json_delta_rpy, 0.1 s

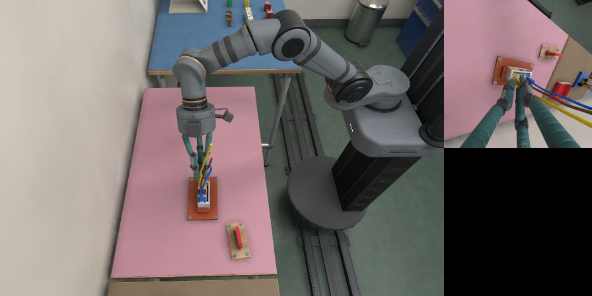R 644 273 89, -4 50 -86, -86 43 29, 14. Base. Camera 594 672 811, -1 -56 -83, -100 2 0

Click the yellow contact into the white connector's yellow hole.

{"arm": {"grip": 0.00}}
